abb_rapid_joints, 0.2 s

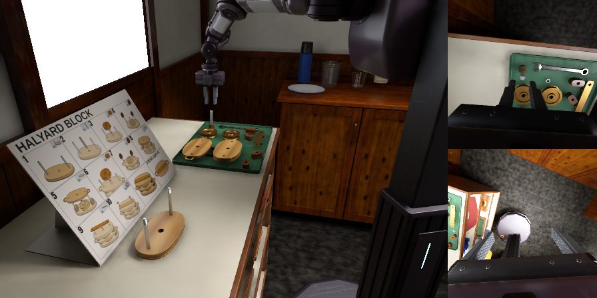R joints 137 35 -122 108 -76 35 157, 457 -165 1242, 0 0 -100, 0 -100 0, 110. L joints 90 37 -126 44 -63 25 80, 600 433 983, 0 0 -100, -41 -91 0, 26. Torso joints 877. Base. Camera -689 613 1371, 89 -16 -42, -18 -98 0
T_ROB_R: MoveAbsJ [137.5,34.6,-122.5,108.3,-75.9,34.8,157.0], vmax, fine, tool0;
T_ROB_R: g_MoveTo 110.0;
T_ROB_L: MoveAbsJ [90.5,36.5,-126.1,43.9,-63.3,25.3,79.5], vmax, fine, tool0;
T_ROB_L: g_MoveTo 25.9;
Set_torso [877.3];
Set_base [0.0,0.0,0.0];

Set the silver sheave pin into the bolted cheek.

T_ROB_L: MoveAbsJ [89.4,36.1,-126.0,43.1,-62.6,25.4,79.6], vmax, fine, tool0;
Set_base [0.1,-0.1,0.0];
